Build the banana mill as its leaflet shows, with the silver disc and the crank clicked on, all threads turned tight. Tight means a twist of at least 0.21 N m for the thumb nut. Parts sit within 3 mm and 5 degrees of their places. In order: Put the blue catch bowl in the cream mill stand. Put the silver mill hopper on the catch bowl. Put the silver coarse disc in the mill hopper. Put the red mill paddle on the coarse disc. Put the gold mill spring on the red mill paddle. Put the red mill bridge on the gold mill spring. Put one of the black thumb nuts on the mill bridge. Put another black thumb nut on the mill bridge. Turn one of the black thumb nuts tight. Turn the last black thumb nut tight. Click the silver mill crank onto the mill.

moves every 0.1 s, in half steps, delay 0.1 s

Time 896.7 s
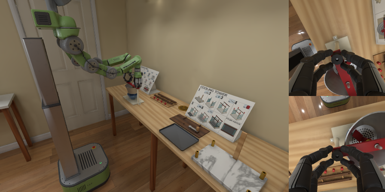C524 R485617577500600500452500588017t519484646i518517646m482516646r482484646e430569524 L456617621500600500595500530018t518517647i518483647m482484646r482517647e386562589

R498498498500386498500 L498498498500386500500
R498498498500386498500 L498496498500386500500
R497498497500386500500 L498498498500388500500
R498498498500386500500 L498498498500388500500
R498498498500386500500 L498500498500386500500
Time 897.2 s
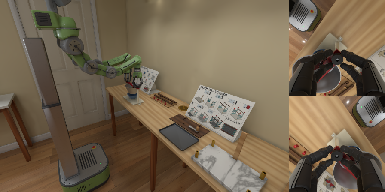C524 R485617577500600500400500500017t519484646i518517646m482517646r482483646e429568524 L456617621500600500520500598018t518517647i518483647m482484646r482517647e386566589

R498498498500386500500 L498498498500386500500
R498498498500388500500 L498498498500388500500
R497498497500386500500 L498498498500386500500
R498498498500386498500 L498498498500386500500
R498498498500412500500 L498498498500412500500
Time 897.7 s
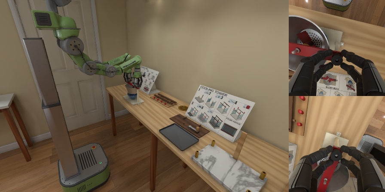C524 R485617577500600500451500413017t519484646i518517646m482517646r482483646e429565524 L456617621500600500424500565018t518517647i518483647m482484646r482517647e387569589

R498498498500458500500 L498498498500458500500
hold
hold
L498498498500500500500
hold
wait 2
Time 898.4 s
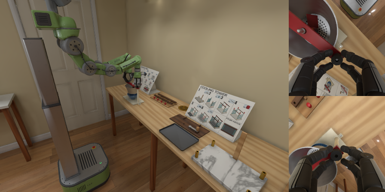C524 R485617577500600500489500401017t519484646i518517646m482517646r482483646e429564524 L456617621500600500404500530018t518517647i518483647m482484646r482517647e387569590

hold
L496500501
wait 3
Rt500505500i500496500m500496500r500504500 Lt500495500i500506500m500504500r500495500
L498498498500502500500
R498498498500504500500m500496500r500504500 L498498498500506500500t500495500i500506500m500504500r500495500
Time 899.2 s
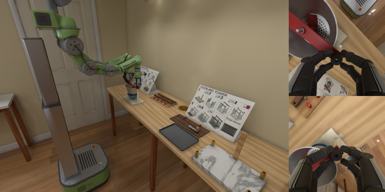C524 R485617577500600500489500401013t519486646i518515646m482515646r482484646e429564524 L456617621500600500405500530014t518515647i518485647m482485646r482515647e387569590

R498498498500508500500t500503500i500496500m500495500r500504500 L498498498500510500500t500498500i500502499m500502500r500498500
R497498497500516500500t500503499i500496499m500496499r500504499 L498498498500516500500t500493498i500510496m500509497r500491497
R497498497500526500500t500509495i500488494m500487494r500513494 L498498498500526500500t500488494i500517491m500517492r500484492
R497498497500546500500t499509496i500489495m500489495r500511495 L498498498500546500500t500490495i500515493m500514493r500486493
R498498498500568500500 L498496498500566498500m500512495r500489495
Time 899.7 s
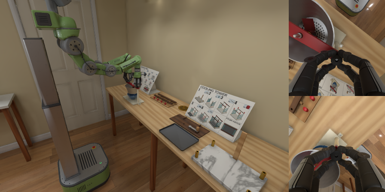C524 R485617577500600500473500404001t519491645i518508644m482509645r482490645e429564524 L456617621499600500411500546001t519509645i518492645m482491645r482508645e387569590

R498496498502588500500t499507497i500491496m500490495r500511495 L498494498500588498500i500511495m500509496r500491496
R497496497500604498500t500509496i500488495m500487494r500514494 L498494498500604500500
R497496497500612500500t500511495i500487494m500486493r500515493 L498494498500612500500e504480501
R499496496500614500500i500486493m500485493r500516492 L498494498500614500500t500493497i500513494m500511495r500488495
R499496496500614500500t499511495i500485493r500517492 L496494499502614500500t500495498i500511495m500509496r500491496
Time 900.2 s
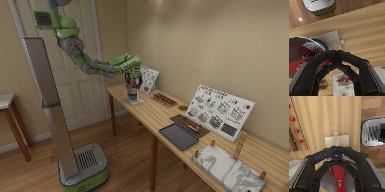C524 R485617577500600500408500462000t519495644i518505643m482506644r482493644e429566524 L456617621500600499481501598000t519507644i518492645m482493644r482507644e387567590

R499496496500614500500t499508496i500488494m500487494r500514493 L496494499502612498500t499494497i500513494m500510495r500489495
R499494496500614498500t499506498i500490496m500489496r500512495 L496494499500612500500t499494497i500514494m500511495r500488494
R499496496500614498500t499504499i500493497m500492497r500509496 L496494499500614500500
R499496494500614500500t499502499i500495498m500494497r500507497 L498494498500614500500i500513494m500510495r500489495
R499496494500614500500t499501500i500496499m500495499r500505499 L498494498500614500500t500495498i500512494m500509496r500490495
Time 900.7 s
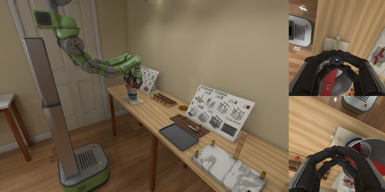C524 R485617577500600500422501562000t519496645i518506644m482506645r482493645e429568524 L456617621500600500576500565000t519506644i518492645m482494644r482508645e386564589

R497496495500614500500t499499500i500498500m500497499r500503499 L498494498500614498500t499496498i500511495m500507496
R497496495500614500500t499499501i500499500m500498500r500501500 L498494498500614498500m500506497r500490496e500478502
R497498495500612500500t499498500i500500501 L498494498502614500500t499499499i500511495m500504498r500491496
R497498497500608500500i500501500m500498500r500499500 L498494500502610500500t499499500i500512496m500503499r500490497
R497498497500582500500i500502501m500498500 L498494500500584498500i500511496m500501500r500491497
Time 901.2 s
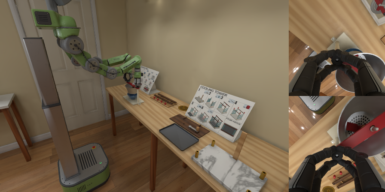C524 R485617577500600500515500599000t519493646i518505645m482509646r482495645e430569525 L456617621499600500594501466000t521503643i518491645m482498643r482509645e386560589

R497498497500556500500t500501501m500499500r500496501 L498496498500554498500t498500501i500509497r500493498
R497496497500542500500i500504502r500495502 L498496498500542500500t498503502i500507498m500496502r500495498
R497496497500538500500i500505502r500494502 L500496498500540500500t498505502i500506498m500494502r500496498
R497498497500538500500 L500496498500538500500t498506503i500505499m500492503r500497499
R497498497500538500500 L500496498500540500500t498507503i500504499m500491504r500498500
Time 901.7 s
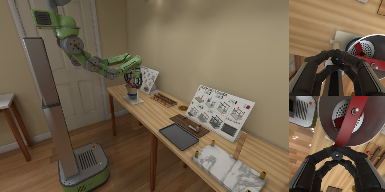C524 R485617577500600500560501580000t519491647i518505645m482510647r482497644e430570525 L456617621500600500568500426000t521500643i518490646m482501641r482510646e385558589

R497498497500538500500 L500498498500540500500t498508503i500503498m500489504r500498499
R497496497500540500500 L500500498500540500500i500503499m500489505r500497499
R497496497500540500500 L500502498500540500500t498510504m500488505r500497499
R499496496500540500500 L499504496500540500500
R499496496500538500500 L500504498500538500500m500487506
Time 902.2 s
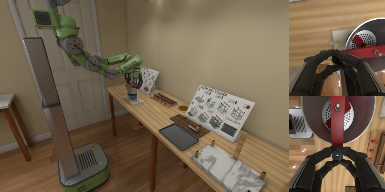C524 R485617577499600500584501555000t519491647i518504645m482512647r482499644e430570525 L456616621500600500538500407000t520499641i518488648m482503640r482513647e386556589

R499496496500536500500i500505501m500497499 L498504498500536500500i500504498m500488506
R500498498500494500500 L500500498500494500500
hold
hold
Rm500498499 L500504498i500503499r500496499
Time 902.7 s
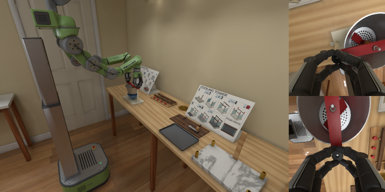C524 R485617577499600500587501549000t519492647i518506645m482512647r482498644e430570525 L456616621500600500530500405000t520500642i518488647m482500642r482512647e385555589

hold
Lt499509505
Lt499511505i500501499m500488505r500498499
L500506498500498500500t499514505i500498499m500485505r500502499
L500508498500494502500t499516504i500495499m500483505r500505499
L500508498500484502500t499509501m500482505
L500508500500446500500i500495500m500480506
L498510502500406500500m500479507
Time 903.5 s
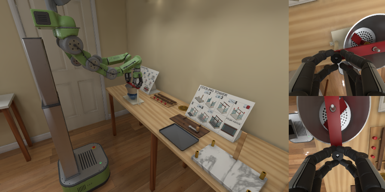C524 R485617577499600500587501549000t519492647i518506645m482512647r482498644e430570525 L456616621500600500535500406015t519516646i518485646m482497641r482515647e386555589

L498512502500388500500m500478507
L498512500500392500500i500500501
L498500498500432500500i500501500m500501500
L497498497500476500500m500507499
Lm500508498
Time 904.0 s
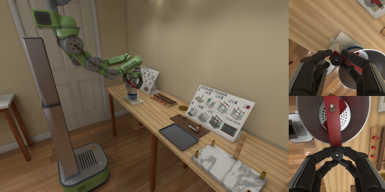C524 R485617577499600500587501549000t519491647i518505644m482511647r482497644e430570525 L457617621500600499593500463019t519517646i518482647m482474648r482517647e386559590

L497498497m500505499
Lt500498500i500503500m500504499r500497500
Lt500496500i500505500m500505500r500495500
L498498498500502500500t500496500i500505500m500505500
L498498498500504500500t500496500i500505500m500505500r500495500
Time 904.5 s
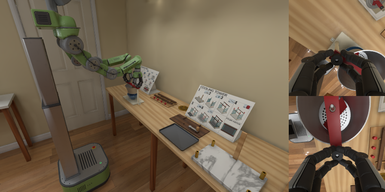C524 R485617577499600500587501549000t519491647i518505644m482511647r482497644e430570525 L456617621500600499594500465013t519515646i518486647m482485647r482514647e386560589

L498498498500508500500t499500500i500501500m500501500r500499500
L497498497500516500500t500493498i500511496m500510496r500489496
L497496497502526500500t500486494i500521490m500521490r500478490
L500496498502546500500t500483492i500525487m500524487r500475487
L500496498500568500500t500488494i500518491m500516492r500483491
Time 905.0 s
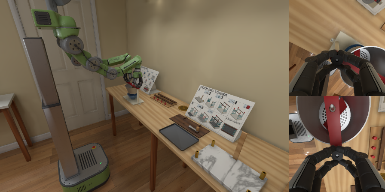C524 R485617577499600500587501549000t519491647i518505644m482511647r482497644e430570525 L456617621500600500586500450000t519508645i518493645m482494644r482507645e386559589

L500494498500592500500t500492497i500514493m500512495r500485493
L500494498500604500500t499494498m500510496r500485494
L500494498500584500500t499496498i500515493m500507496r500484493
L500494498500558498500t498499499i500513495m500503498r500486494
L499494496500544498500t497502501i500510497m500499501r500489496
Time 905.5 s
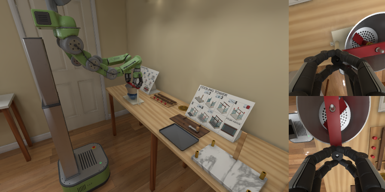C524 R485617577499600500587501549000t519491647i518505644m482511647r482497644e430570525 L456618621499600500528500404000t521501643i518491645m482501642r482511647e386556589

R497498497500500500500 L498498498500488500500i500509497m500497501r500490496
Li500510497m500499501r500488496
L498500498500488502500i500508497m500499501r500490496
hold
hold
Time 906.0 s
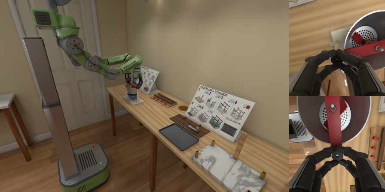C524 R485617577499600500587501549000t519492647i518506645m482511647r482497644e430570525 L456617621499600500529500404000t520504644i518492646m482499643r482510647e386556589

Rt500501499i500502501r500496501 L498498498t499500500i500507497r500492496
R500496498t500501500i500501500m500499500r500499500 Lt499505501i500501498m500494502r500497497
Rt500499500m500501500 Lt499512502i500493500m500486503r500506499
R499490496t500498500i500502500m500502500r500498500 L499492496t499515503i500489501m500482504r500510500
R499470496t500497500i500503500m500503500r500497501 L497472497t499513502i500488501m500482503
R501446494502498500500t500497500i500504500m500503500r500495501 L494448499502498498500t499507501
R506440478502480500500t500493500i500510501m500506500r500490502 L484432512505494495500t499502500i500497500m500496500
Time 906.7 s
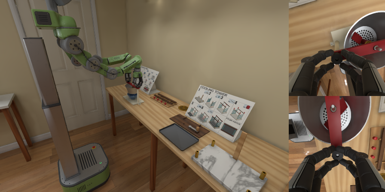C524 R485615577499600500587501549001t519490647i518506644m482513647r482497643e430570525 L456615621499600500529500404019t519518647i518483647m482483646r482517647e386555589

R512452461500460500500t500489500i500515502m500511500r500484502 L473428526508490490500
R524474448500442500500t500489500i500514502r500484502 L462434543511482483500m500501500
R528498439500428500500m500506499 L452448555514478481500
R531508434500422500500 L449456560516476478500
R533508434500422500500t500499499i500502500 L449456560516476478500
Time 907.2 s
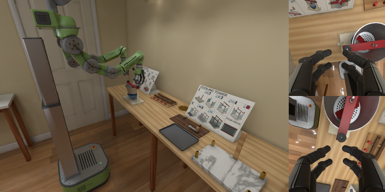C524 R490606567499600501560500580029t519477647i518522646m482524647r482479646e433567520 L449598630511599509541504409025t518521647i518480647m482479647r482520647e376555589

R531508434500424500500 L449454560516476478500
R531508432500422498500r500499500 L449454560518474478500
R531508434500422498500 L449454560518474478500
R531508434500422498500 L449454558516476478500
R531506434500422500500 L449456558516476478500
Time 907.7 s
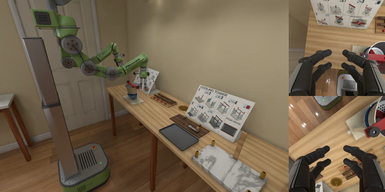C524 R499608549499600500491499600031t519476646i518524646m482524646r482477646e435567511 L436586648527592529562506422025t518521647i518480647m482480647r482520647e362561588

R529508435500422500500 L449456560518476478500
R531508434500422498500 L451456559518476478500
R531508434500424498500 L456460552514478481500
R529508435500424500500 L466470540511482485500
R531506434500422500500 L475478528510488490500
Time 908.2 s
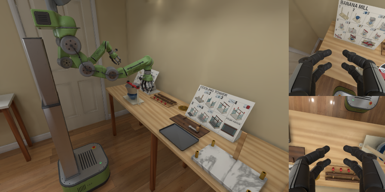C524 R508611531499600500427499568031t519476646i518524646m482524646r482476646e439566503 L423574664537580548578501438025t518521647i518480647m482480647r482520647e354566588

R531508434500422498500 L487488515505494495500
R531508436500422498500 L495496503502498498500
R531506436500422498500
R531506434500422498500
R527508435500426498500
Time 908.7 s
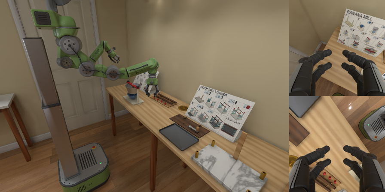C524 R517613514499600500400499502031t519476646i518524646m482524646r482476646e443562496 L420571668538575554582500442025t518521647i518480647m482480647r482520647e353567588

R526506441500430498500
R521504453500444500500
R514500468500462500500
R505500485500480498500
hold
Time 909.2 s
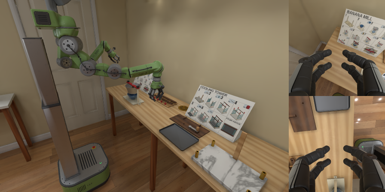C524 R524615500499600500415499448031t519476646i518524646m482524646r482476646e448558490 L420571668538575554582500442025t518521647i518480647m482480647r482520647e353567588

hold
hold
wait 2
R498498500
hold
R496498501
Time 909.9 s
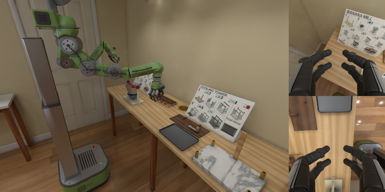C524 R525615499500600500416500446031t519476646i518524646m482524646r482476646e448558490 L420571668538575554582500442025t518521647i518480647m482480647r482520647e353567588

hold
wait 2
B503495500
B508486500
B514475500
B519465500
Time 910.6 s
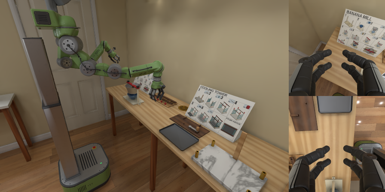C524 R526615499501600500416500446031t519476646i518524646m482524646r482476646e450558489 L421571668538575553582499442025t518521647i518480647m482480647r482520647e355567587

B524457500
B527451500
B530447500
B531444500
B532443500
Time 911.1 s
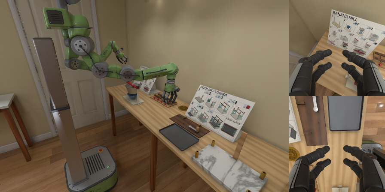C524 R552616485500600500416500446031t519476646i518524646m482524646r482476646e475558476 L447571654538576554582500442025t518521647i518480647m482480647r482520647e379567574

L494498501 B531444500
B529448500
B526453499
B523459499
B518467500
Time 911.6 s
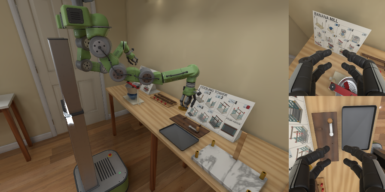C524 R581616469500600500416500446031t519476646i518524646m482524646r482476646e504558460 L477571638538575554582500442025t518521647i518480647m482480647r482520647e409567559

B513476501
B507486500
hold
hold
hold
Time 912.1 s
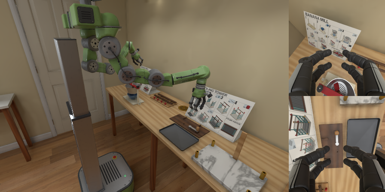C524 R593616463500600500416500446031t519476646i518524646m482524646r482476646e515558454 L489571632538575554582500442025t518521647i518480647m482480647r482520647e420567552

hold
hold
hold
hold
hold
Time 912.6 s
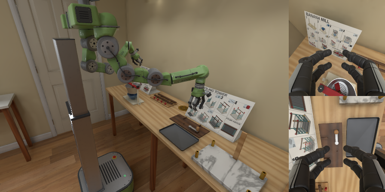C524 R592616464500600500416500446031t519476646i518524646m482524646r482476646e515558454 L488571633538575554582500442025t518521647i518480647m482480647r482520647e420567553

hold
hold
R496500501 L496502501
R498512500e504510501 L498512500e502512502
R498528500e502526502 L500528498e502528502
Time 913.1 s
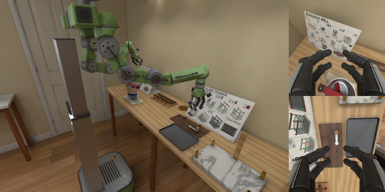C524 R592616464500600500416500446031t519476646i518524646m482524646r482476646e515558454 L488571632538575554582500442025t518521647i518480647m482480647r482520647e420567552

R498542498e502540502 L500542498e502540500
R498550498e502544502 L498550500e500546500
R498546498e502544502 L496548501e500546500
R498540500e502542502 L496542499e502544502
R498540500e502542502 L496542499e502544502
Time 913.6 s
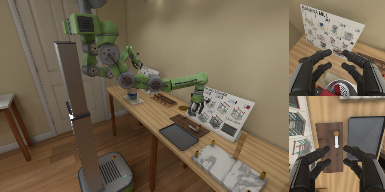C524 R592627464500600500416500446031t519476646i518524646m482524646r482476646e515568454 L488582632538575554582500442025t518521647i518480647m482480647r482520647e420578552

R496542501e502544502 L498544500e502544502
R496536501e502542502 L498536500e505540503
R498522500e502532502 L498522500e505530505
hold
hold
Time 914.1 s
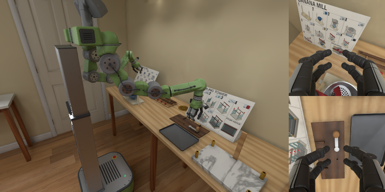C524 R592637464500600500416500446031t519476646i518524646m482524646r482476646e515580454 L488592632538575554582500442025t518521647i518480647m482480647r482520647e420589552

hold
hold
L498500498
R498506498
R498520500
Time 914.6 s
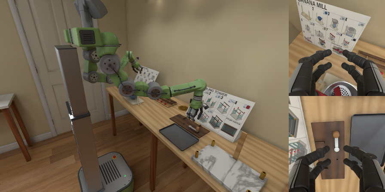C524 R592637464500600500416500446031t519476646i518524646m482524646r482476646e515580454 L488592632538575554582500442025t518521647i518480647m482480647r482520647e420589552

R498532500500498500500
R496532501
R496528501
R498518500
R498508500
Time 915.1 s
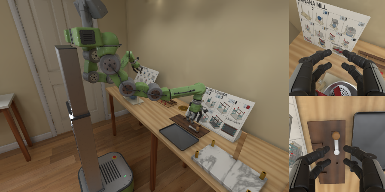C524 R592645464500600500417500445031t519476646i518524646m482524646r482476646e515582454 L488593632538575554582500442025t518521647i518480647m482480647r482520647e420589552

hold
hold
hold
R496520501
R497540503
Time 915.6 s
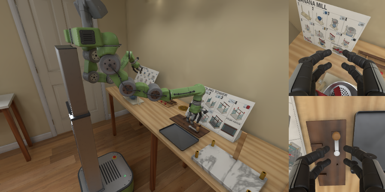C524 R592646464500600500417500445031t519476646i518524646m482524646r482476646e515583454 L488593632538575554582500442025t518521647i518480647m482480647r482520647e420589552

R497548503
R497544503
R496534501
R498522500
R498510498
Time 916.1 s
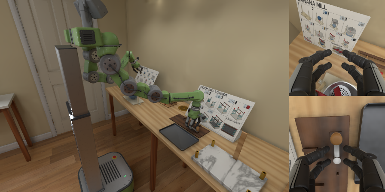C524 R592658465500600500417500445032t519476646i518524646m482524646r482476646e515585455 L488593632538575554582500442025t518521647i518480647m482480647r482520647e420589552

R496502499
hold
hold
R498498500t500504500i500495500m500496500r500504500
hold
Rt500504500r500504500
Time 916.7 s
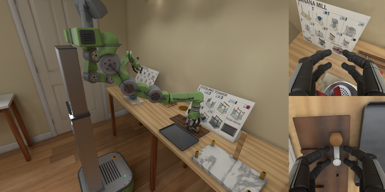C524 R591659465500600500417500445030t519477646i518523646m482524646r482477646e515586455 L488593632538575554582500442025t518521647i518480647m482480647r482520647e420589552

Rt500504500i500495500m500496500r500504500
Rt500504500i500495500m500496500r500504500
Rt500504500i500495500m500496500r500504500
Rt500504500i500495500m500496500r500504500
Rt500504500i500495500m500501500r500499500
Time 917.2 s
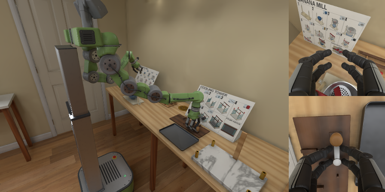C524 R591659465500600500417500445016t519483646i518515647m482518646r482482647e515586455 L488593632538575554582500442025t518521647i518480647m482480647r482520647e420589552

Rt500504500i500495500r500499500
Rt499500500i500498499m500498499r500503499
Rt500513494i500480490m500479492r500522491
Rt500525486i500464477m500462480r500538479
Rt500533479i500456466m500454469r500546468
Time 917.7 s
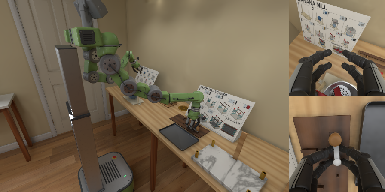C524 R591659465500600500417500445009t518487646i518511646m482517646r482484646e515586455 L488593632538575554582500442025t518521647i518480647m482480647r482520647e420589552

Ri500457467
Ri500457468r500544469
Rt500529483i500460472m500459473r500541473
Rt500523487i500467479m500466480r500534480
Rt500522488i500468481m500467482r500533482
hold
R498484500 L484502503500496500500
R498462500 L463506510500490500500
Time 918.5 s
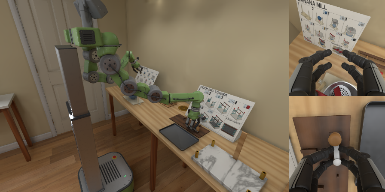C524 R591659465500600500417500445007t519487645i518511646m482516646r482485646e515586455 L488593632538575554582500442025t518521647i518480647m482480647r482520647e420589552

R488444509500498498500 L438510517500484500500
R473436526500496500500 L417516524498480500500
R455440546500494500500t500524487i500466479m500465480r500535480 L403518527498476500500
R442450565500490500500t500527485i500462475m500461476r500539476 L398520530498472500500
R432462576500488502500t500530481i500459470m500457471r500543471 L398522532498472500500
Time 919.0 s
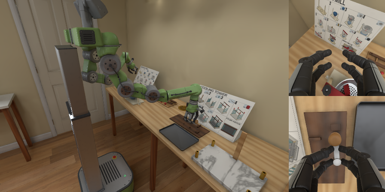C524 R587646470501600500418501443007t519487645i518511646m482516646r482485646e510586456 L470596637529576558590500456025t518521647i518480647m482480647r482520647e414592550

R431466578500488502500t500531480i500457468m500456469r500544469 L398522532498472500500
R431466578500488502500 L400522529498472500500
R431466578500490502500 L400520527500472502500
R432466576498490502500 L400520527500472502500
R432466576498488502500 L400520527498472500500
